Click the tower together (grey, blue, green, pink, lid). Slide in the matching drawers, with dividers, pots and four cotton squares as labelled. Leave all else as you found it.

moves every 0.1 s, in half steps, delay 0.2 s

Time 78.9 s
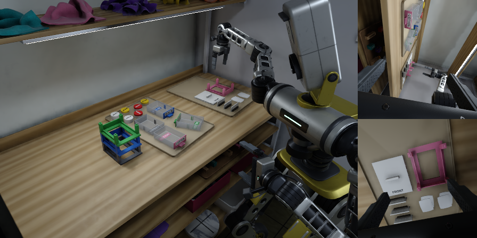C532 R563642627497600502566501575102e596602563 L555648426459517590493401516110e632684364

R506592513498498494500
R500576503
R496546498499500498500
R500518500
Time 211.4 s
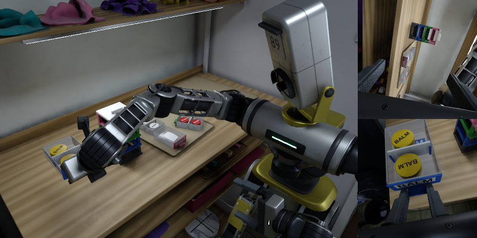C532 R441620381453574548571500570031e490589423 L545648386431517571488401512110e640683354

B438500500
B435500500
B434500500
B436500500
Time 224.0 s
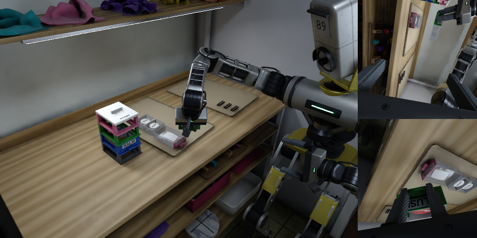C532 R512644459491587549401500483031e528587502 L591648431431517571488401512110e686683399

R424530424500444500500e500516441
R402548437500452500500e497528448
R398552452500460500500e494540457
R411544460500466503500
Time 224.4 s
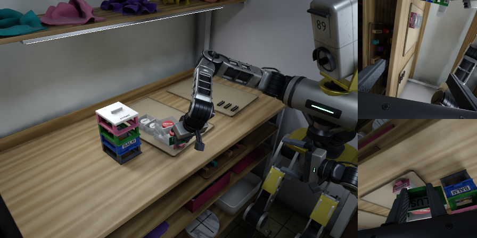C532 R497648441472587541418501443031e528589488 L591648431431517571488401512110e686683399

R437532473500478503500
R464518487500488503500
R483508497
R494502502500500500500
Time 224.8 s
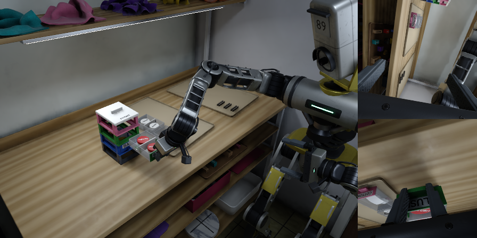C532 R484656435464587535430500428031e528595482 L591648431431517571488401512110e686683399

hold
hold
R482498520501502502500
R463500538502502503500
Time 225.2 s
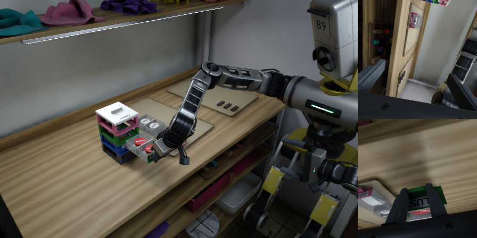C532 R483656435465587535430500428031e528596482 L591648431431517571488401512110e686683399

R457500543
R462500537
R470498531
R474498526
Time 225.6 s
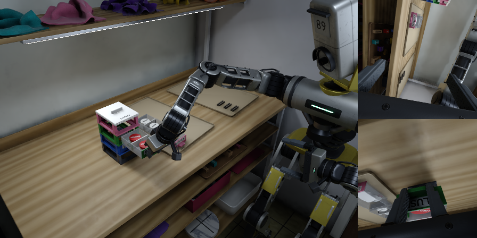C532 R475656442464586535430500429031e527596487 L591648431431517571488401512110e686683399

R485498513
R495498506
hold
R500498500
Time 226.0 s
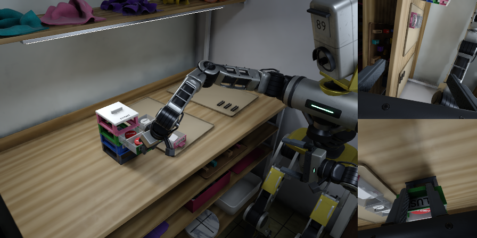C532 R472656446464586536430500429031e526597489 L591648431431517571488401512110e686683399

hold
hold
R491500509
R479500519
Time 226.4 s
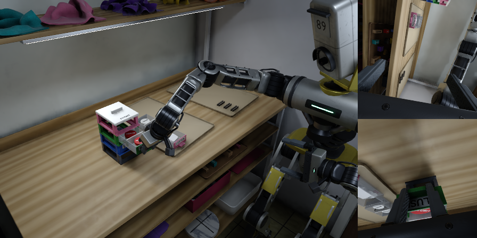C532 R472656446464586536430500429031e526597489 L591648431431517571488401512110e686683399

R462500537
R450500547
R445502554
R447502553
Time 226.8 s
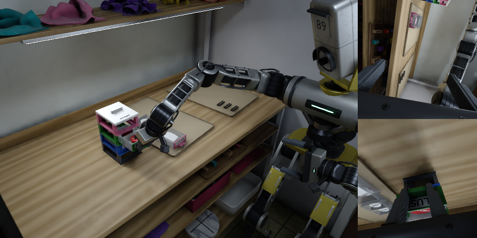C532 R464656453464586535430500429031e525598492 L591648431431517571488401512110e686683399

R455500544
R465498534
R476498522
R484500516
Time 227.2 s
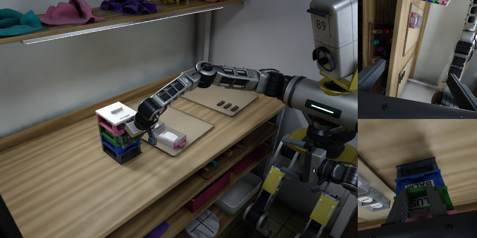C532 R455657463464586535430500429031e525600494 L591648431431517571488401512110e686683399

R491500509
R493500505
hold
hold
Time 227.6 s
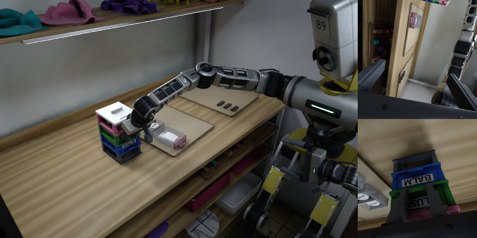C532 R452657465464586536430500429031e525601494 L591648431431517571488401512110e686683399

hold
R500500500500500500515
hold
hold
hold
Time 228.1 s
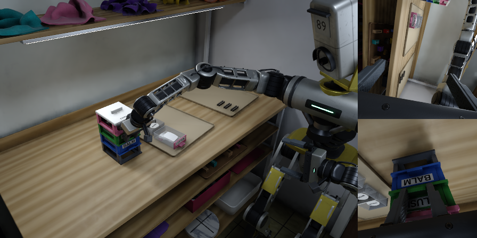C532 R452657465464586536430500429045e525601494 L591648431431517571488401512110e686683399

R503492498
R509480491
R517458483
R528434470
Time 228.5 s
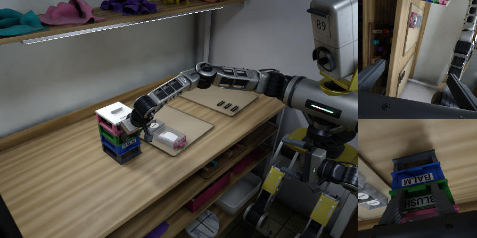C532 R453655464464586536430500429046e525600494 L591648431431517571488401512110e686683399

R536414465
R539406462
R539406465500502500500
R538412468500506500500
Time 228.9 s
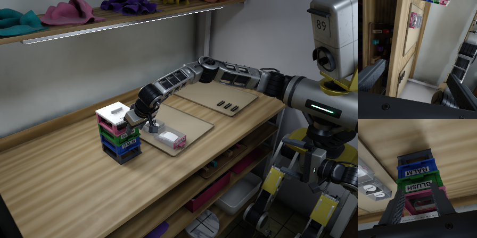C532 R460638457464586536430500429046e527592492 L591648431431517571488401512110e686683399

R532428490498518497500
R522452524497536495500
R512476558493556493500
R507492583488574494500
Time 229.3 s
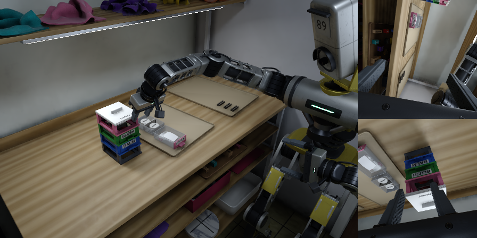C532 R467622456470587539421500439046e530586488 L592648431431517571488401512110e686683399

R505500597487584495500
R504504600486586498500
R503504598486588500500
R502502596484588502500e498502521
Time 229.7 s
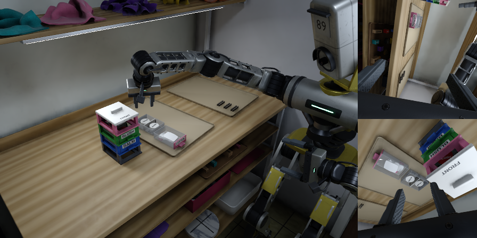C532 R468622475498592539400500494046e528588491 L591648431431517571488401512110e686683399

R501504595485586503500e499498520
R498506590489586508500e496504530
R496522581490586510540e493510556
R496544571490588510540e498516590
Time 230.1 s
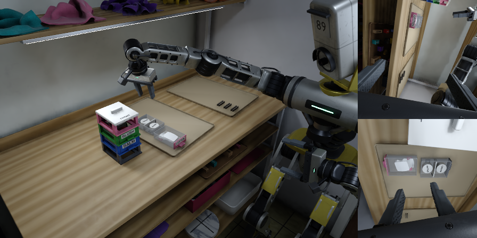C532 R468622495516596524417500556046e528588497 L592648431431517571488401512110e686683399

R497564558491588511540e505520611
R495578548493586515519
R494586541496586515500
R493588542497588517500
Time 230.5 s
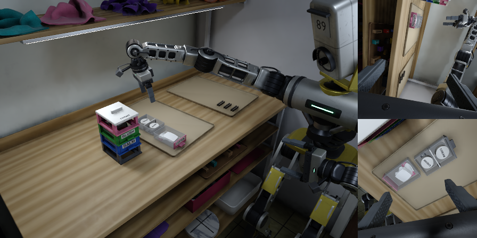C532 R467635508517598506468500595104e528593518 L591648431431517571488401512110e686683399

R492590545502588516500e521552581
R494588546503588515500e522556570
R493578542505580514500
R494564536505566511500
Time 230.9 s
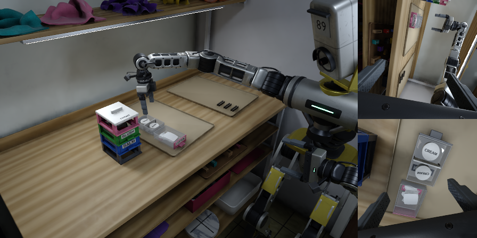C532 R466655518507600498531499595104e532603536 L591648431431517571488402512110e686683399

R497544524503546508500
R499524513502524503500
R499510506501510502500
hold
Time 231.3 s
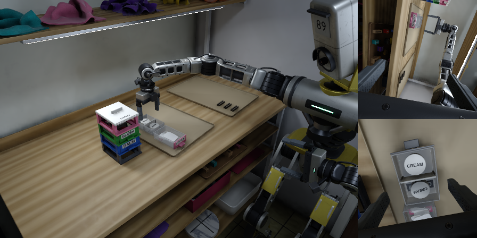C532 R465665523500600500563500578104e535607541 L591648431431517571488401512110e686683399

hold
hold
R500520500
R500542500500498500500
R500556500
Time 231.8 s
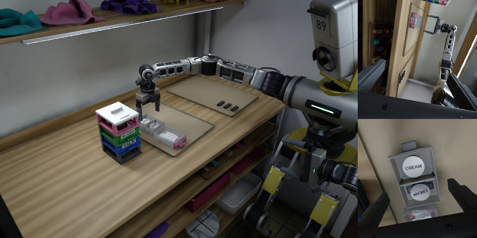C532 R465665524500600500564500577104e535608541 L591648431431517571488401512110e686683399

R502558499
R500546500
R500530500
R500514500
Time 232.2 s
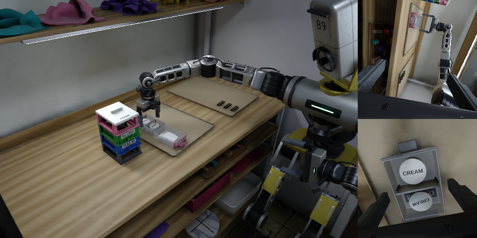C532 R465677524500600500563500577104e534610540 L591648431431517571488401512110e686683399

hold
hold
hold
R500500500500500500478
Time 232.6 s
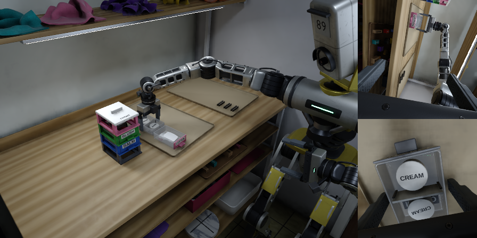C532 R465680524500600500563500577104e534610540 L591648431431517571488401512110e686683399

hold
hold
hold
R500490500
R500474500
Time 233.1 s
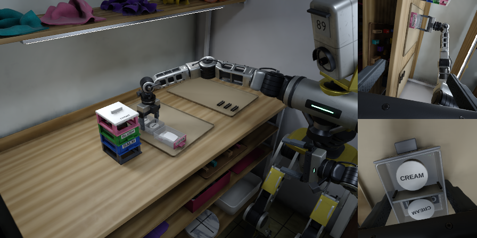C532 R465680524500600500563500577085e534610540 L591648431431517571488401512110e686683399

R502450496500498500500
R507426493500494500500
R521428485500480500500
R541452468500460500500
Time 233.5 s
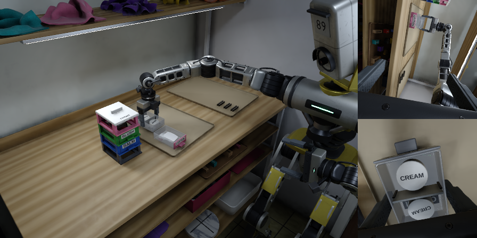C532 R466670523500600500562500579085e535609542 L591648431431517571488401512110e686683399

R561478452500440500500
R577492438500424500500
R587498433499414498500
R590500429499410498500
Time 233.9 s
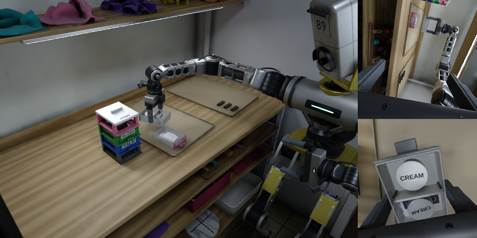C532 R476664515499600500532500595085e539610547 L591648431431517571488401512110e686683399

R591500428499410498500
R591500428502412499500
R578502427502412499500
R554504425499410498500
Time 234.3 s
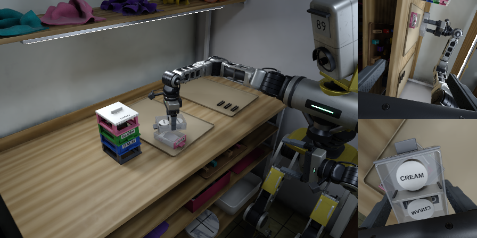C532 R497663498499600500460499592085e544614553 L591648431431517571488401512110e686683399

R519506420498410497500
R482506415500412497500e452464436
R452508411500412500500e445456416
R435508411498410501500e449458404
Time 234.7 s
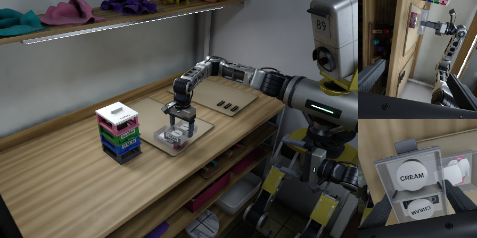C532 R503664484500600500416500554085e540611549 L591648431431517571488401513110e686683399

R430508412500410500500
R428508409500412500500
R429508410498414501500
R432508414498414501500
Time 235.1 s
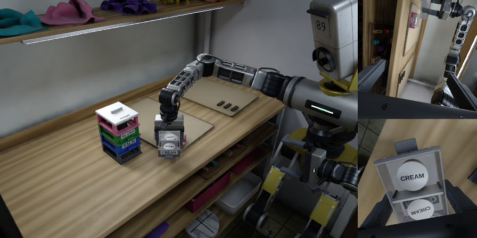C532 R488666462501600501401501483085e527602522 L591648431431517571488402512110e686683399

R440508425498424501500
R453508440498442501500
R469504463498464501500
R486500483500482500500
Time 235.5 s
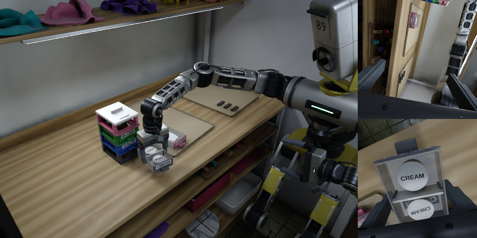C532 R475668446500600500425500434085e524605499 L591648431431517570488402512110e686683399

hold
R498500501
hold
hold
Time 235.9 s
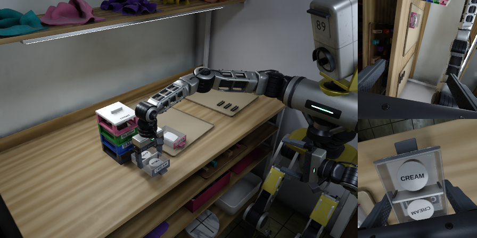C532 R473668444500600500431500428085e524606495 L591648431431517571488401512110e686683399

hold
R501524502
R501550502500500503500
R500560503
R498552501
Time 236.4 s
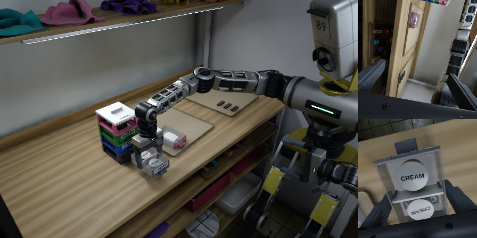C532 R473672444500600500430500428085e524608495 L592648431431517571488401512110e686683399

R500532500
hold
hold
R500502500500500500515
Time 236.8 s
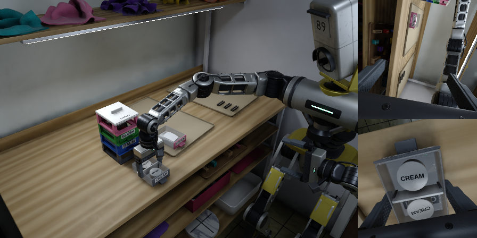C532 R473681445499600500430500428085e524611494 L591648431431517571488401512110e686683399

hold
hold
hold
R500488500
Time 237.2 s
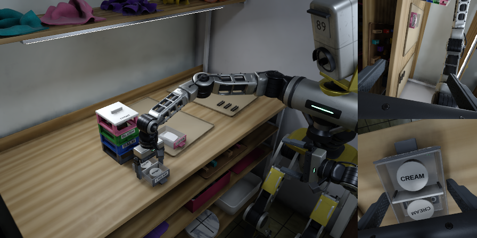C532 R473681444500600500430500428100e524611494 L591648431431517571488401512110e686683399

R500464500
R504448495503500505500
R512442486510500510500e504458499
R531458471521500519460
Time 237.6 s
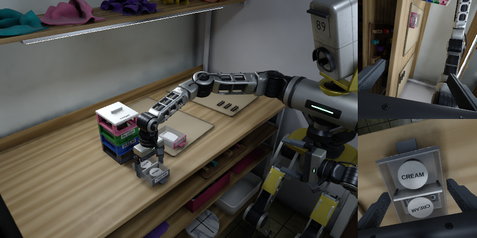C532 R473676445499600500430499428100e524608495 L591648431431517571488401512110e686683399

R551482451534500535460
R564504438544500545462
R569508431549500549500
R562504439543500543500
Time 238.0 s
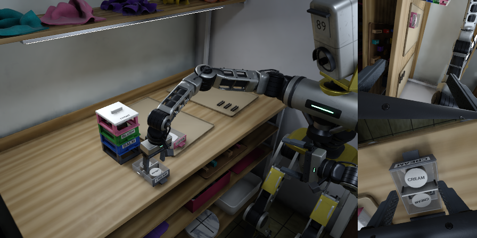C532 R481670437480596519431500428060e526600485 L591648431431517571488401512110e686683399

R545502456530500532500
R525502477516502518500
R510502490507500507500
hold
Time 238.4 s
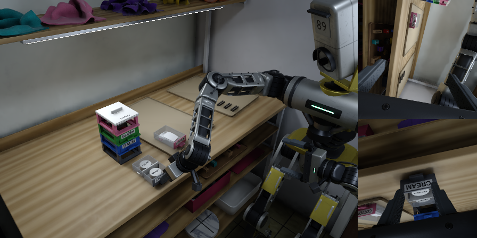C532 R493671425455578543431500428048e533601466 L591648431431517571488401512110e686683399

hold
R495510506
R488522514
R479538522499502498500e488528514
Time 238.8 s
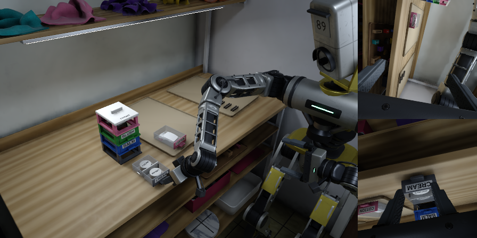C532 R493671425454576545431500428048e533602466 L591648431431517571488401512110e686683399

R471546528e485536520
R472544527
R481532518
R490516507
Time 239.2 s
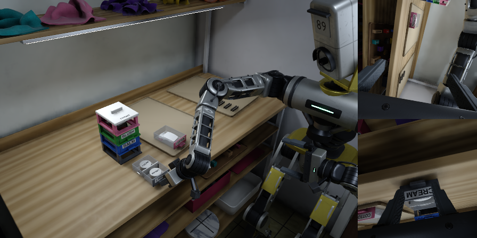C532 R488679430455577545430500429048e531608469 L591648431431517571488402512110e686683399

hold
hold
R500500500
R500500500500500500460
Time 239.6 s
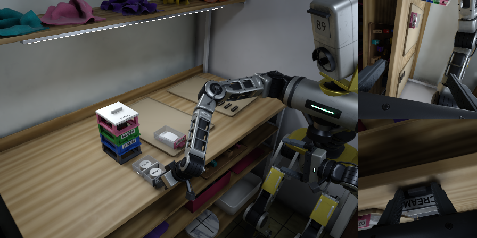C532 R487682431454577545430500429048e531609469 L591648431431517571488401512110e686683399

R500500500500500500460
R501500502500500500469
hold
R500496500
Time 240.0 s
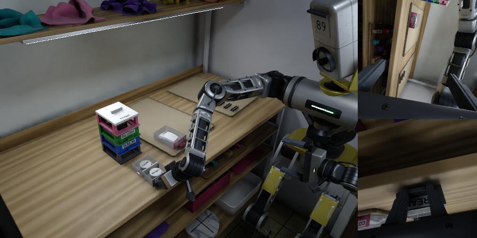C532 R487682431454577545430500428031e531609469 L591648431431517571488401512110e686683399

R498476501
R495458503
R486478515
R477510523
